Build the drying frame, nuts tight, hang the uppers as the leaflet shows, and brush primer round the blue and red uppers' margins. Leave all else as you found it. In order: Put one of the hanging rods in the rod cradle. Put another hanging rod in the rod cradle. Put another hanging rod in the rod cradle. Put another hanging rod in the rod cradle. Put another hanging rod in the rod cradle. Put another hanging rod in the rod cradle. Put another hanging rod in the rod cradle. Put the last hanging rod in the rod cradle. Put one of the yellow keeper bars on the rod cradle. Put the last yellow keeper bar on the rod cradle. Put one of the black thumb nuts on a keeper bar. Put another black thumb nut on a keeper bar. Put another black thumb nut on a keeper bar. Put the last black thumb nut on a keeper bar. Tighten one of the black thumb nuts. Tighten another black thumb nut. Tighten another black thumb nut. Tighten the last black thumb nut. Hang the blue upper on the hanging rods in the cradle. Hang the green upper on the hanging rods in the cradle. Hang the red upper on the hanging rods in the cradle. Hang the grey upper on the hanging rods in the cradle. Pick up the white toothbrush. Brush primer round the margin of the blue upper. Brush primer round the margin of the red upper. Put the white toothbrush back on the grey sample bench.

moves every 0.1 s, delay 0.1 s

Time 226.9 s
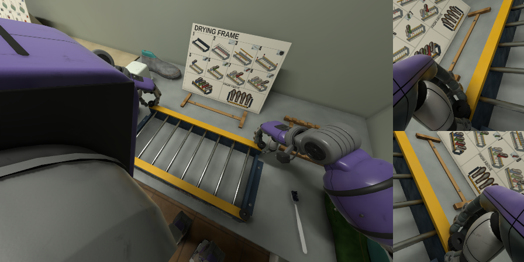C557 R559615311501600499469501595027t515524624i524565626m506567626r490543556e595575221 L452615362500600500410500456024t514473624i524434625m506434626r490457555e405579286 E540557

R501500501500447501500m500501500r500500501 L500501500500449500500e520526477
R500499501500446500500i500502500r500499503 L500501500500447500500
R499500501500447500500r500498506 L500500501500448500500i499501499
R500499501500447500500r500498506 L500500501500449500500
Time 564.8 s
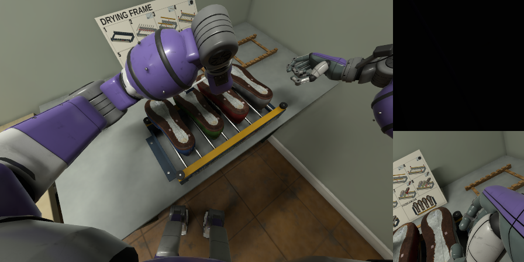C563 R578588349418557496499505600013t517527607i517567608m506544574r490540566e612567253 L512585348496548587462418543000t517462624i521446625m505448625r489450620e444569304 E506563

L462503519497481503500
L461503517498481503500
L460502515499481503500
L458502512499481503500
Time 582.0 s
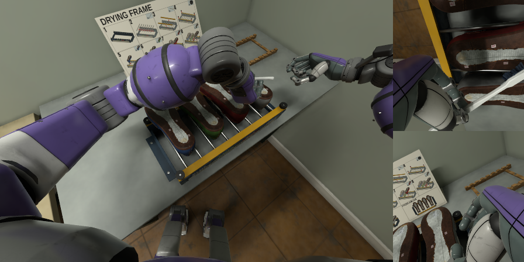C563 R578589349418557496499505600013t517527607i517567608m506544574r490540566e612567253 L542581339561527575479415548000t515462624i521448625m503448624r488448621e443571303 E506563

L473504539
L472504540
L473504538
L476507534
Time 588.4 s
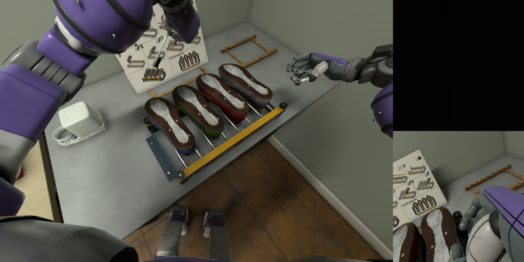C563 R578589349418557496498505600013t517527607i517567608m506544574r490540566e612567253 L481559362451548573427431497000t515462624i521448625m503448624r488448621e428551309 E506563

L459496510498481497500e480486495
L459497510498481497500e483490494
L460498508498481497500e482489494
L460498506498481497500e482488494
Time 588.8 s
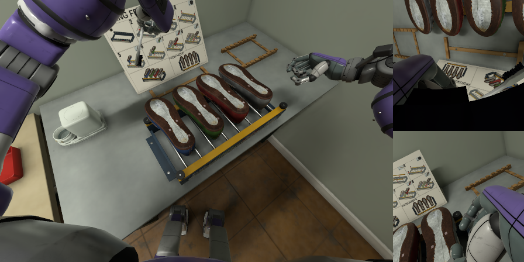C563 R578589349418557496498505600013t517527607i517567608m506544574r490540566e612567253 L463558366435553555428434478000t515462624i521448625m503448624r488448621e419546307 E506563

L461500504498481497500e485493493
L460501503499481497500
L460503500498481498500
L461504498498481498500e484491492
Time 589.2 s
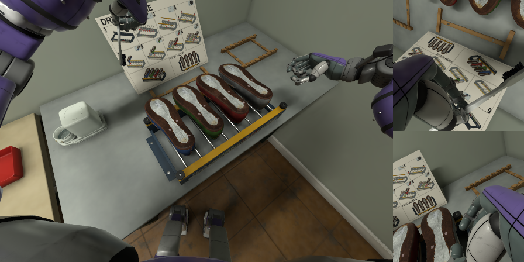C563 R578589349418557496499505600013t517527607i517567608m506544574r490540566e612567253 L445558367425557534434437459000t515462624i521448625m503448624r488448621e412543304 E506563

L462505496498481498500e483490491
L461506494498481498500
L461507492498481498500
L462508491499481498500
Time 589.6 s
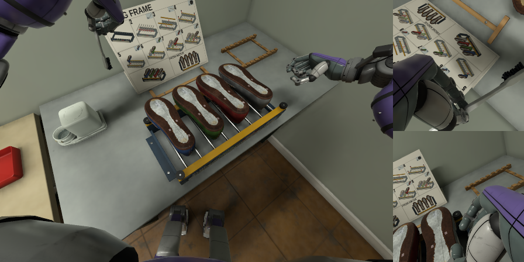C563 R578589349418557496498505600013t517527607i517567608m506544574r490540566e612567253 L428560365421560509446437444000t515462624i521448625m503448624r488448621e406540300 E506563

L461509490498480499500
L462509490498481499500
L463509489498481499500
L463510487498481499500
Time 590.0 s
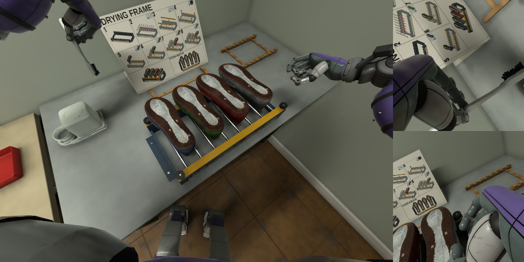C563 R578589349418557496499505600013t517527607i517567608m506544574r490540566e612567253 L411564360423562485462437432000t515462624i521448625m503448624r488448621e400541295 E506563

L463510485498481499500
L464510484497482499500
L465510482497481500500
L467511481497481500500
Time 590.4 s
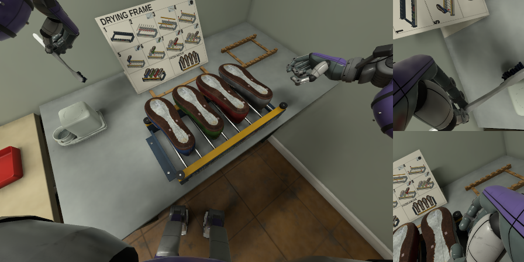C563 R578589349418557496498505600013t517527607i517567608m506544574r490540566e612567253 L396568353432562462482435427000t515462624i521448625m503448624r488448621e396541290 E506563

L467511479497481501500
L467511476497481501500
L469512475497482501500
L469513473496481501500t504464481i498523487
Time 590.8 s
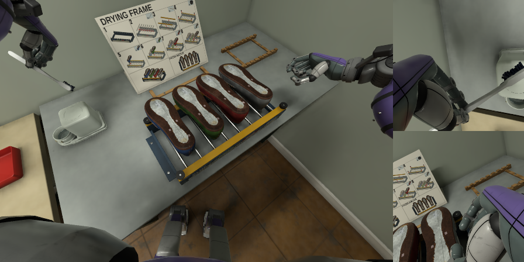C563 R578589349418557496498505600013t517527607i517567608m506544574r490540566e612567253 L382573343446560441503431427000t515462624i521448625m503448624r488448621e391542285 E506563

L470513472496481502500
L470512472496482502500e490496485
L469513471496481502500
L470514471497482501500
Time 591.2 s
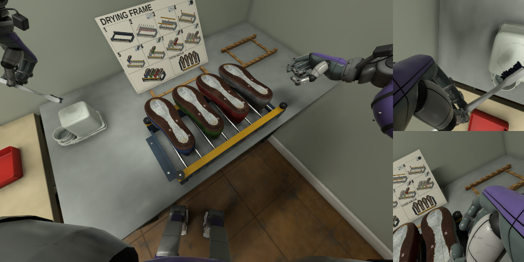C563 R578589349418557496498505600013t517527607i517567608m506544574r490540566e612567253 L369579330464555425525428436000t515462624i520448625m503448624r488448621e387541279 E506563

L469517470496481501500
L470520472496482502500
L473530475497484502500
L478538479498487501500
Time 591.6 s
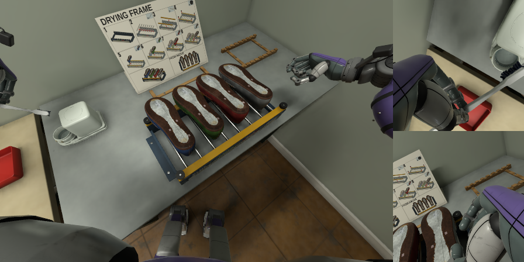C563 R578589349418557496499505600013t517527607i517567608m506544574r490540566e612567253 L357586317485550414542425449000t515462624i520448625m503448624r488449621e384542274 E506563

L488540488499492501500
L496537496
L500522500
L500508500500501500500
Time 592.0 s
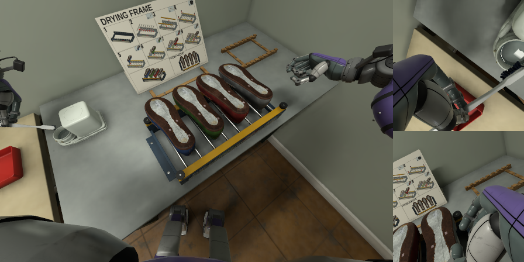C563 R578589349418557496499505600013t517527607i517567608m506544574r490540566e612567253 L351602311497547412550424457000t515462624i520448625m503448624r488449621e386547274 E506563

L500500500
hold
L500501500
L501512501
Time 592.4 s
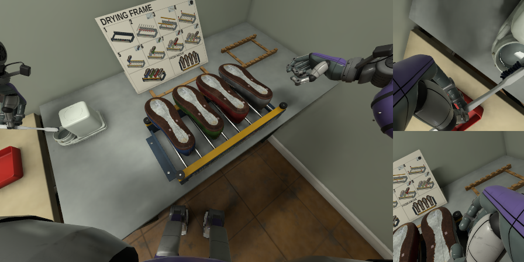C563 R578589349418557496498505600013t517527607i517567608m506544574r490540566e612567253 L351604311496547412549424457000t515462624i520448625m503448624r488449621e386548274 E506563

L503522501501499501500
L503525501
L503522501
L502515501t503464481i499524487r500502499
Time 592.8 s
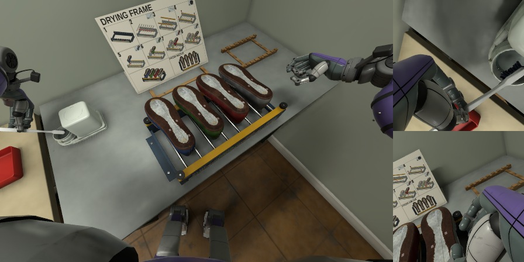C563 R578589349418557496498505600013t517527607i517567608m506544574r490540566e612567253 L352611311496548412550425457000t515462624i520448625m503448624r488449621e388551275 E506563

L501508501
hold
L500499500
L499491499
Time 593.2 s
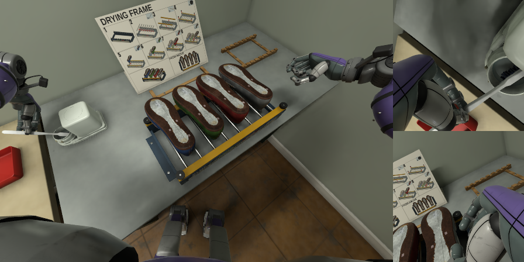C563 R578589349418557496498505600013t517527607i517567608m506544574r490540566e612567253 L353616312496548412550425457000t515462624i520448625m503448624r487448621e389553277 E506563

L498482499
L497473499
L497471499
L497480500
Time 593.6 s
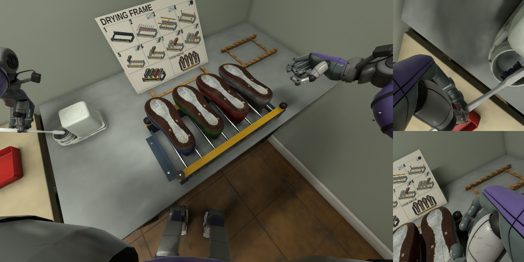C563 R578589349418557496498505600013t517527607i517567608m506544574r490540566e612567253 L352609311496548412550425457000t515462624i520448625m503448624r487448621e387550275 E506563

L499493500
hold
hold
L497490504498504501500
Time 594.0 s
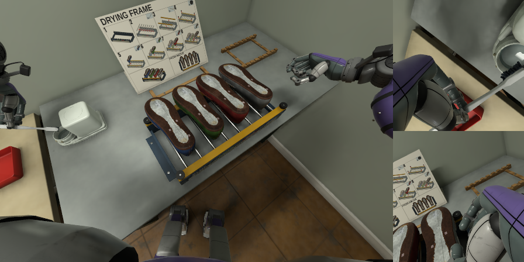C563 R578589349418557496498505600013t517527607i517567608m506544574r490540566e612567253 L351604311496548412550425457000t515462624i520448625m503448624r487448621e386548274 E506563

L493479508497509502500
L489473509495513503500
L487470508493516504500
L488471508493517503500
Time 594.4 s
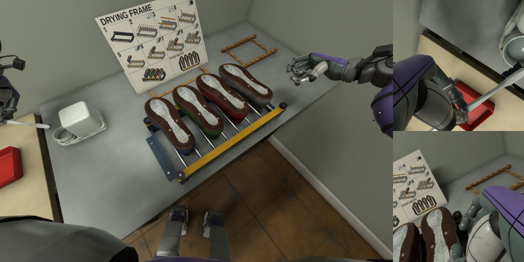C563 R578589349418557496498505600013t517527607i517567608m506544574r490540566e612567253 L348596314485544412547425454000t515462624i520448625m503448624r487448621e386546276 E506563

L489472509494518503500
L493475511494518503500
L497478513494519502500
L502482516494519501500e499492502
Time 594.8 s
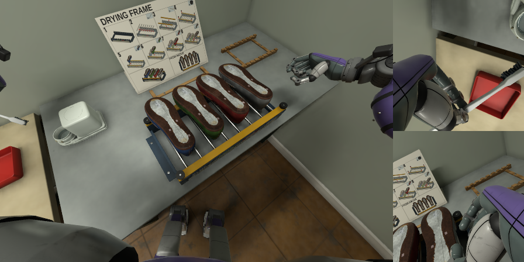C563 R578589349418557496498505600013t517527607i517567608m506544574r490540566e612567253 L342584318460535415538422450000t515462624i520448625m503448624r487448621e386542277 E506563

L505483518495519500500
L508485520495518499500
L511488521495518499500
L514489523496519499500
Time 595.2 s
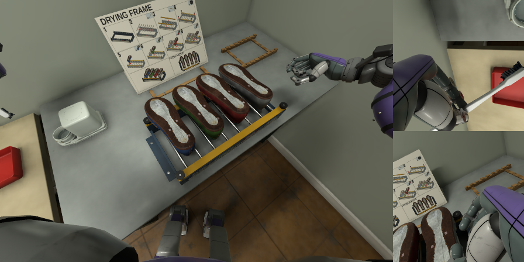C563 R578588349418557496498505600013t517527607i517567608m506544574r490540566e612567253 L343576326437528427524418448000t515462624i520448625m503448624r487448621e386540277 E506563

L515490524496519498500
L517491523496519498500
L519492523496519498500
L522493523496519498500
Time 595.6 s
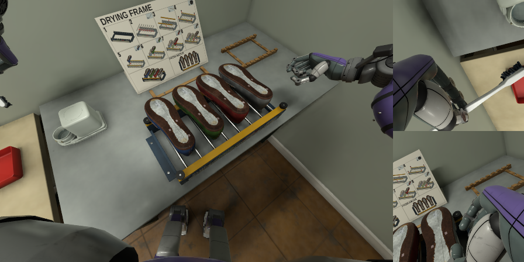C563 R578588349418557496498505600013t517527607i517567608m506544574r490540566e612567253 L349571337420526446507415448000t515462624i520448625m503448624r487448621e387539280 E506563

L523493522497518498500
L526493521497519498500
L527494520497519498500
L530495519497519499500
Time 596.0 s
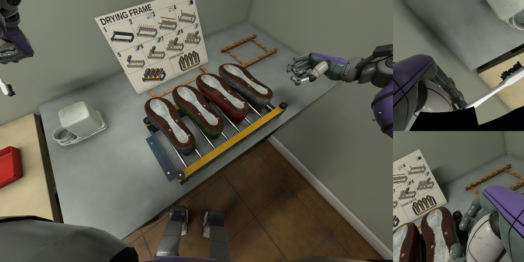C563 R578588349418557496498505600013t517527607i517567608m506544574r490540566e612567253 L359568347408526469491412453000t515462624i520448625m503448624r487448621e388539282 E506563

L533495519498519499500
L536495519498519498500
L537496518498518498500
L538496518498519498500
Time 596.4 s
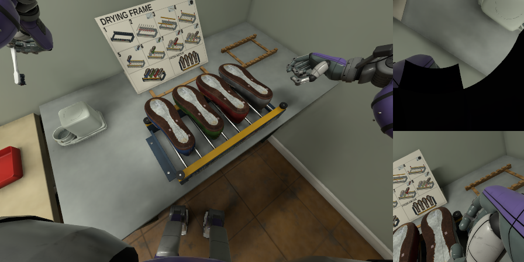C563 R578588349418557496498505600013t517527607i517567608m506544574r490540566e612567253 L373566356404527495476411461000t515462624i520448625m503448624r487448621e390539284 E506563

L538496518498519498500e506498508
L538496518499519499500e506497508
L538497518499519499500
L537497517498519498500
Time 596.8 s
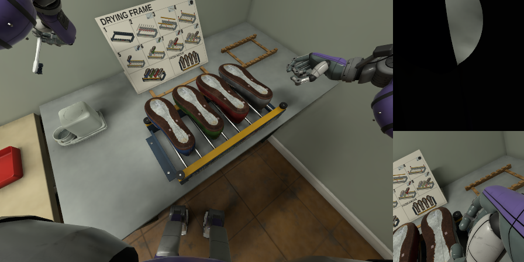C563 R578588349418557496498505600013t517527607i517567608m506544574r490540566e612567253 L390565365407530522465411472000t515462624i520448625m503448624r487448621e393539288 E506563

L538496517498519498500t504464480m502508496r500501500
L538496516498519498500
L539496514499520498500
L539496510499520499500m500507497r500503499
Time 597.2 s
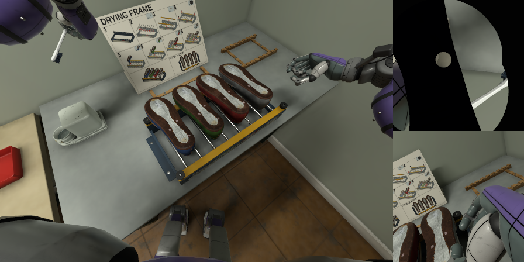C563 R578589349418557496498505600013t517527607i517567608m506544574r490540566e612567253 L406563373418533546456411486000t515462624i520448625m505447625r487448621e397539292 E506563

L539495506500519499500
L540495502500519498500
L541495498500519498500
L541495493500519498500
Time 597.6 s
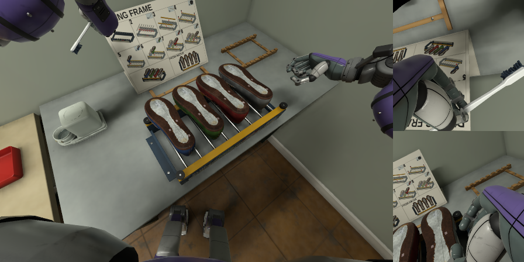C563 R578589349418557496498505600013t517527607i517567608m506544574r490540566e612567253 L425561377435535568452412500000t515462624i520447625m504447625r487448621e399540295 E506563

L543494489500519498500
L542494485501519498500
L545494482501519498500e501498501
L544494481501519498500
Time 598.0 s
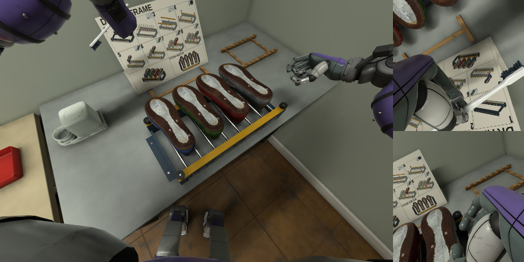C563 R578589349418557496498505600013t517527607i517567608m506544574r490540566e612567253 L444559373458536584452413513000t515462624i520447625m504447625r487448621e400541295 E506563

L545493481501520498500
L544494481501519498500
L543494482501519498500
L544494482501519498500
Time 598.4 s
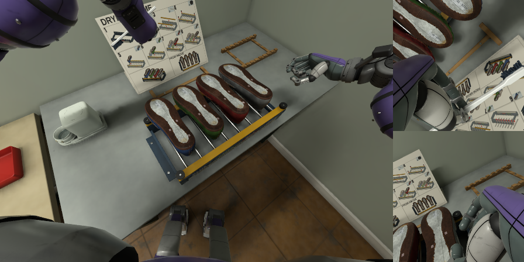C563 R578589349418557496498505600013t517527607i517567608m506544574r490540566e611567253 L464556365484535592455414525000t515462624i520447625m504447625r487448621e402540297 E506563

L544493482501519498500
L544493483501519498500
L545494483502520498500
L545494483502520498500
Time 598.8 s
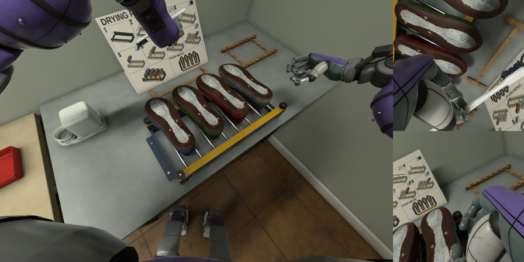C563 R578589349418557496498505600013t517527607i517567608m506544574r490540566e612567253 L484553357512533594461415535000t515462624i520447625m504447625r487448621e408541301 E506563

L545494482501520498500
L544494483501519498500
L544495483501519498500t503465481m501508496r501504499
L544499484501519498500
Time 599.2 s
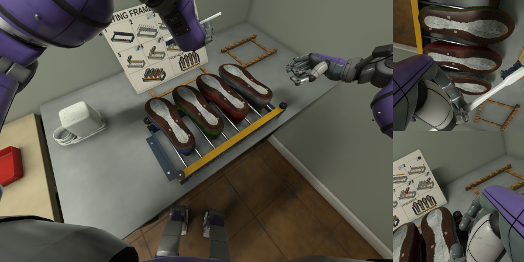C563 R578589349418557496498505600013t517527607i517567608m506544574r490540566e612567253 L505551349539531587470415543000t515462624i520447625m504447625r487448621e416542306 E506563

L543506484501519498500
L540521485501518498500
L531535488501514498500r501505498
L518546493501508499500
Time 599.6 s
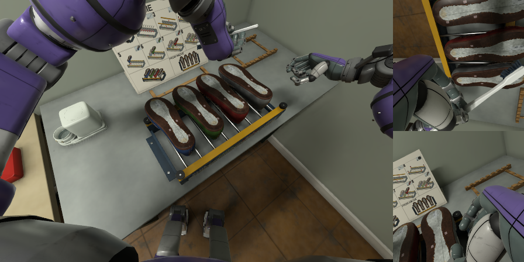C563 R578589349418557496498505600013t517527607i517567608m506544574r490540566e611567253 L524554342562528573481415549000t515462624i520448625m505447625r487448622e425546310 E506563

L507552497
L500547500
L499538500
L499522500
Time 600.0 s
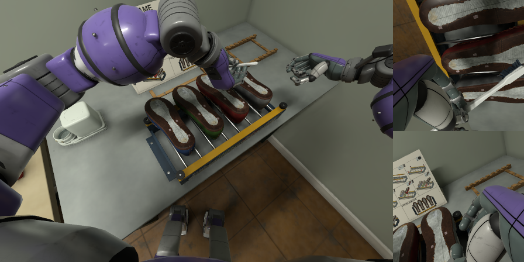C563 R578589349418557496498505600013t517527607i517567608m506544574r490540566e612567253 L529574340568527569484415549000t515462624i520448625m505448625r487449622e426557306 E506563

hold
hold
hold
L502506500
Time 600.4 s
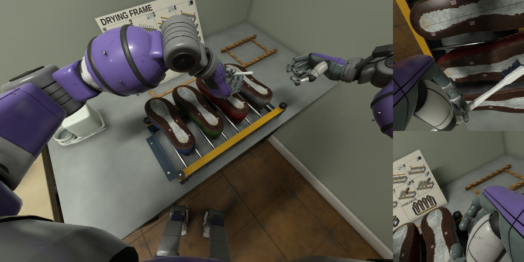C563 R578589349418557496498505600013t517527607i517567608m506544574r490540566e612567253 L529580340568527569484415549000t515462624i520448625m505448625r487449622e425560304 E506563

L503513500500501500500
L505518496
L507521491
L508519488
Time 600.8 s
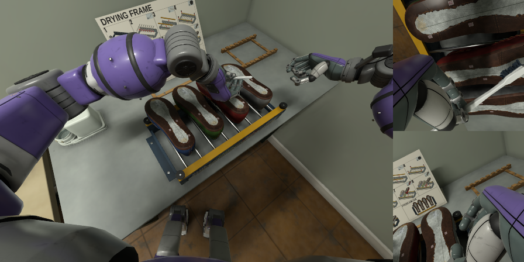C563 R578589349418557496498505600013t517527607i517567608m506544574r490540566e612567253 L530585340568527568484415550000t515462624i520448625m505448625r487449622e426562303 E506563

L509516487
L510510487500501500500
L511505487499502500500t504465481r501506497
L511502485499503500500
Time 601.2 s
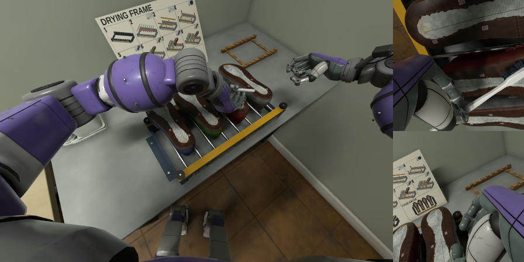C563 R578589349418557496498505600013t517527607i517567608m506544574r490540566e612567253 L534591334568527568484414549000t515462624i520448625m505447625r487448622e429567302 E506563

L512501481500504500500
L511500482500504499500
L509497485499504499500
L506484490
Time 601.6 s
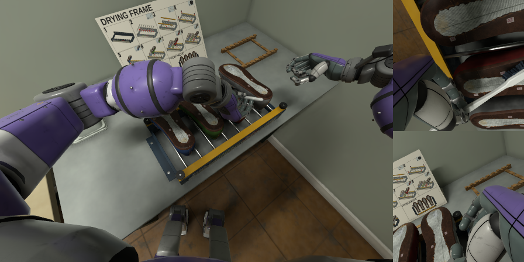C563 R578589349418557496498505600013t517527607i517567608m506544574r490540566e612567253 L539592327572527564487415550000t515462624i520448625m505447625r486447622e432568302 E506563

L504471495
L502475499500500500500
L501486498500501500500
L505490490500504500500
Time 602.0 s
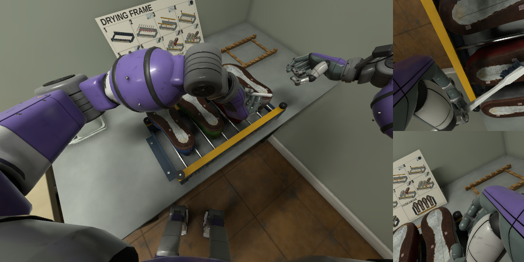C563 R578589349418557496498505600013t517527607i517567608m506544574r490540566e611567253 L541583324573527562488415551000t515462624i520448625m505448625r487449621e434565305 E506563

L510491481500508500500
L511497479500509500500
L510505482500507500500
L508514485500504500500
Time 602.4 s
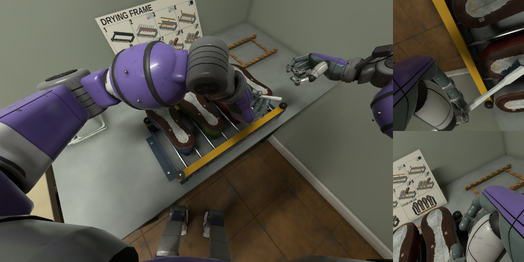C563 R578589349418557496498505600013t517527607i517567608m506544574r490540566e611567253 L544580317579527555493415552000t515462624i520448625m505448625r487449621e437563307 E506563

L507520487
L507520487
L507515486
L507509487500501500500
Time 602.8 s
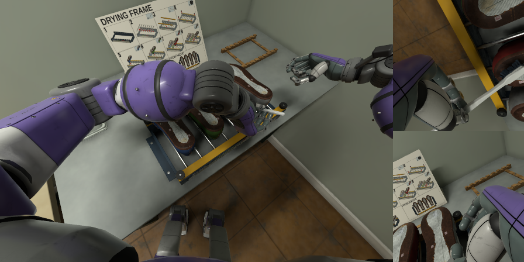C563 R578589349418557496498505600013t517527607i517567608m506544574r490540566e612567253 L547587311581527553494415552000t515462624i520448625m505448625r487449621e439568304 E506563

L507505490500502500500i499522488m499507497r502507497
L508502493500502500500
L509500495499502500500
L510500497
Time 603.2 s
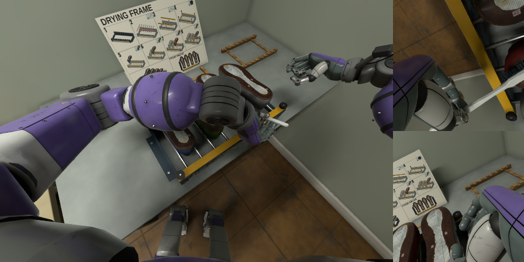C563 R578589349418557496498505600013t517527607i517567608m506544574r490540566e612567253 L551590307582527551496415552000t514463624i520448625m504447625r487447622e443570304 E506563

L511497498
L508484498500501499500t505464481m501508496r502509495
L504471498
L502475498
